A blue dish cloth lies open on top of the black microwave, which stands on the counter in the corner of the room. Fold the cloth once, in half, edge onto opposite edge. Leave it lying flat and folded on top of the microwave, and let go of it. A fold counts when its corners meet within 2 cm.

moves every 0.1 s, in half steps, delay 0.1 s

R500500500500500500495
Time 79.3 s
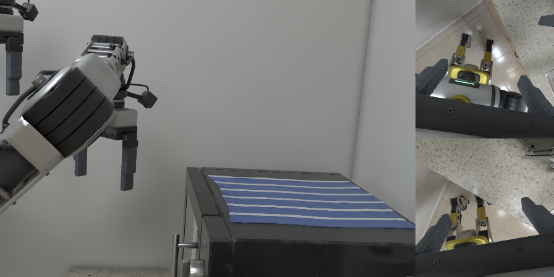C510 R460562481500600500577500437110e462522410 L409526490500600500578500437110e348506506

R506498495501502497500
R517494490505508491487e511514486
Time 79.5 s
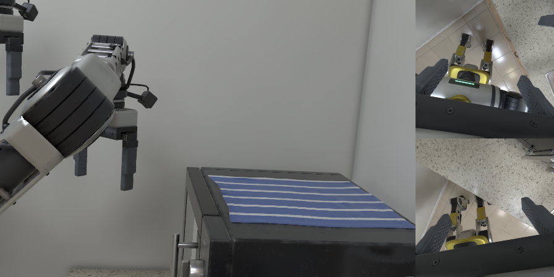C510 R460561481500600500577500436105e462522410 L409526490500600500578500437110e348506506

R527488483507512486500e516522477
R539486475509516482490e514524469
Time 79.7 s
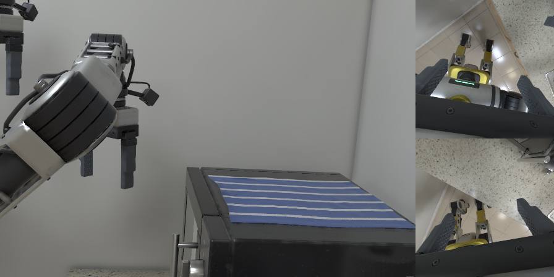C510 R463561479504600502575498434097e462523409 L409526490500600500578500437110e348506506

R545484470512520479500e509520463
R549482468513522476490e506520462
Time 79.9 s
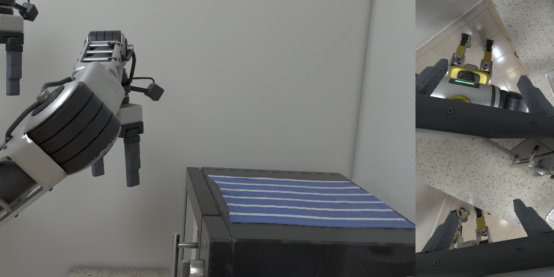C510 R467559476512599506570496429087e464526406 L409526490500600500578500437110e348506506

R551486467513522476500e507522463
R552490469511522477491e513530467
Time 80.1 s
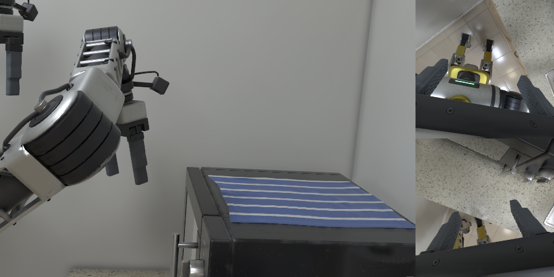C510 R473557473521597509563494423077e465528401 L409526490500600500578500437110e348506506

R553494468510522475500e514534469
R555498467510522475490
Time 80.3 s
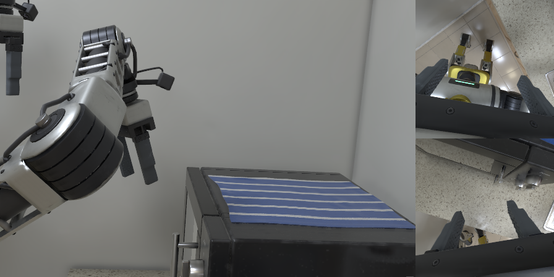C510 R479556469531594512556492417068e466531398 L409526490500600500578500437110e348506506

R553498468513522476500
R553498468513522476491e511538473
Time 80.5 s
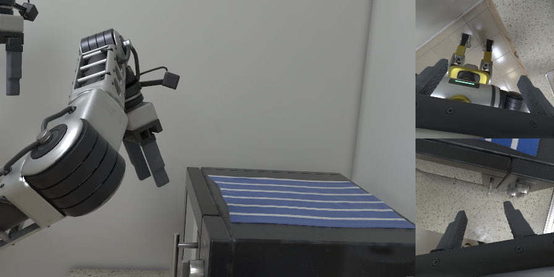C510 R485556466540591513548491413058e468535394 L409526490500600500578500437110e348506506

R553498466513522476500
R553498466511522477490
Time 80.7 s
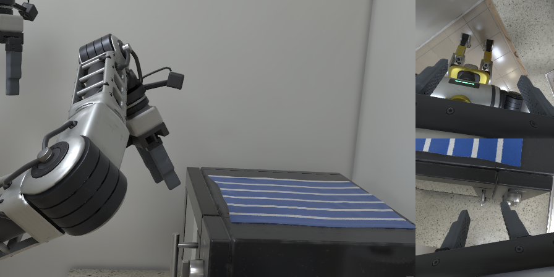C510 R491556463549586514540492409049e469539391 L409526490500600500578500437110e348506506

R553498466510522475500
R553498466512522474492
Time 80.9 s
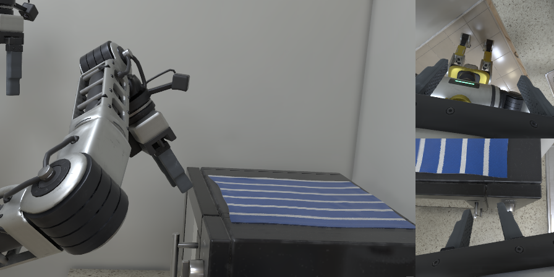C510 R497555459558580513531493405039e469543388 L409526490500600500578500437110e348506506

R551498467511522477500e507538481
R547498469510520480496e507536486
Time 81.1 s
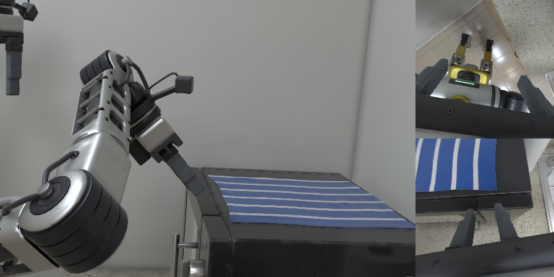C510 R503555455566574512522496403031e470547385 L409526490500600500578500437110e348506506

R539498475509516482500
R529498482507512486500
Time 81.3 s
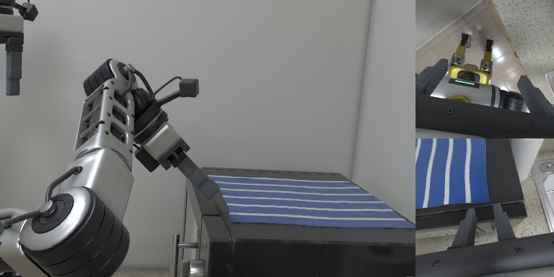C510 R508555452572569510515498401027e471551384 L409526490500600500578500437110e348506506

R517498490503508492500
hold
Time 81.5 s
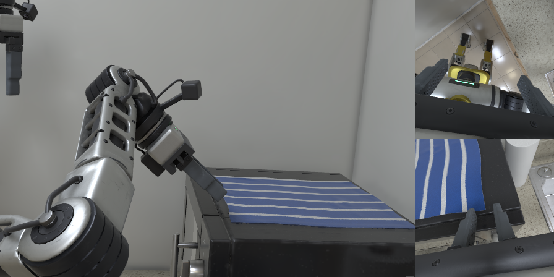C510 R510555450576565508511500401027e471553382 L409526490500600500578500437110e348506506

hold
R503502501
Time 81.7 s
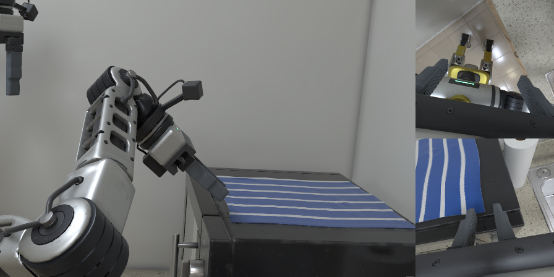C510 R511555450576565508510500401027e471553382 L409526490500600500578500437110e348506506

R518514505
R536526510
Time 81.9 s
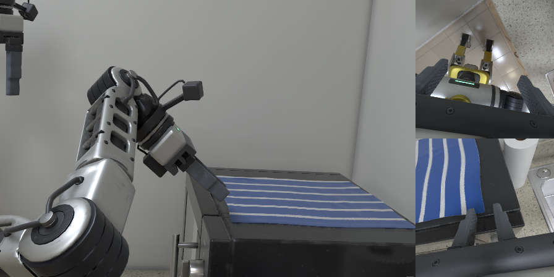C510 R512555450576565508510500401027e471553382 L409526490500600500578500437110e348506506

R544536514
R544538514
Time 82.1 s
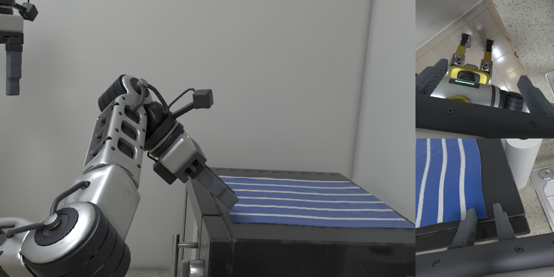C510 R516559452576565508510500401027e471554383 L409526490500600500578500437110e348506506

R528532509
R510524502502498499500
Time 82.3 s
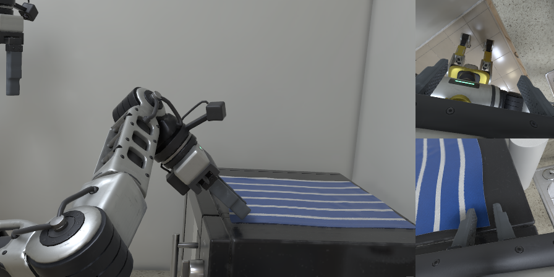C510 R521563453576565507510500401027e472556383 L409526490500600500578500437110e348506506

R500514500
hold
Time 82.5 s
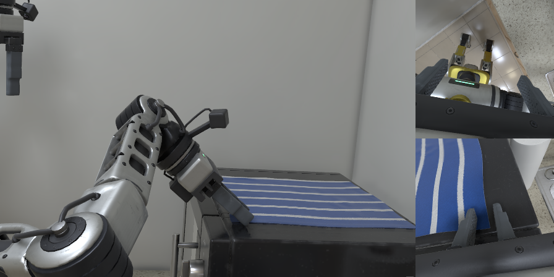C510 R521564453576564509511501401027e472557383 L409526490500600500578500437110e348506506

R500506500498500501500
hold
R500506500498500501492
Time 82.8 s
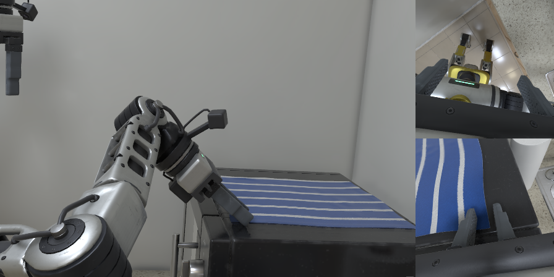C510 R521564453577564509511501401027e472558382 L409526490500600500578500437110e348506506

R500506504
R500504509499500503483
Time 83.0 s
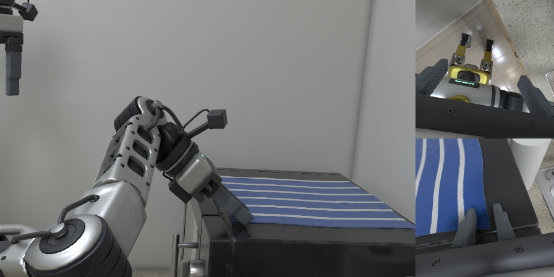C510 R521564454577563509511501401019e472558382 L409526490500600500578500437110e348506506

R500504509
R500504509499500503495
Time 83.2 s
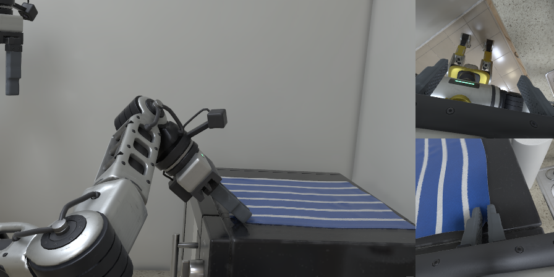C510 R521564454577564508511500401010e472557383 L409526490500600500578500437110e348506506

R499504512499500503495
R499504512
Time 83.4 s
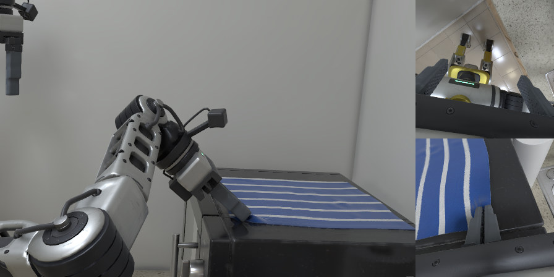C510 R521564455576564508511500401002e473556384 L409526490500600500578500437110e348506506

R499504507
R500502504
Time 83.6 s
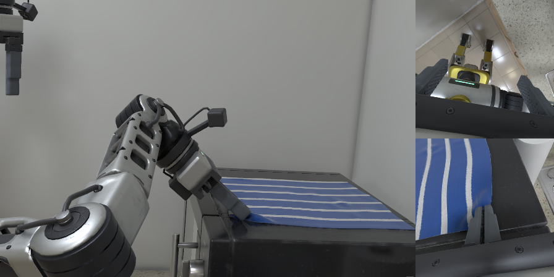C510 R521564457576564508511500401002e473555385 L409526490500600500578500437110e348506506

R502496504
R506486508
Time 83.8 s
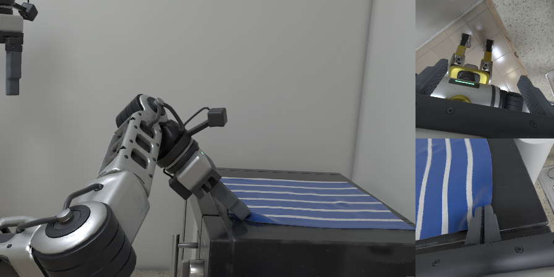C510 R521564457576564508511500401002e473555385 L409526490500600500578500437110e348506506

R515474517
R518470525
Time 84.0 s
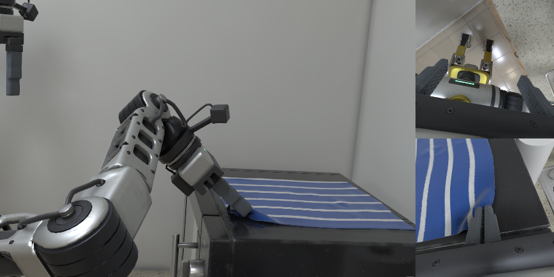C510 R522562458576565508511500401002e473554386 L409526490500600500578500437110e348506506

R512480516
hold
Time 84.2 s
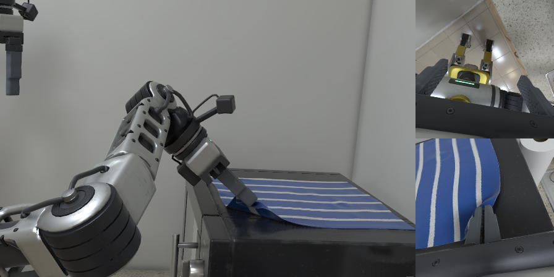C510 R524559461576565508511500401002e473551389 L409526490500600500578500437110e348506506

hold
R500500500
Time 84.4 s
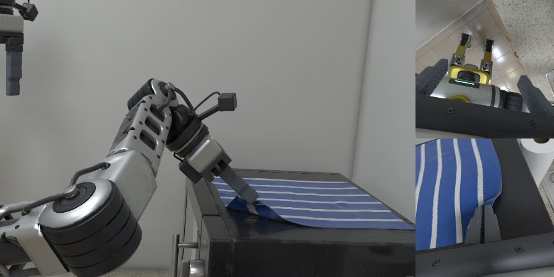C510 R524559461576565508511500401002e473550390 L409526490500600500578500437110e348506506

R507490506501496497500
R537446527499482498500
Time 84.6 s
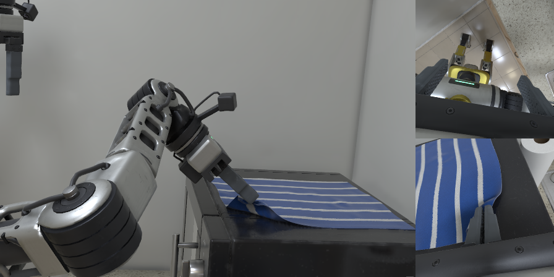C510 R524559461576565508511500401002e473550390 L409526490500600500578500437110e348506506

R570408553500466500500
R587432596500458500500e505450575
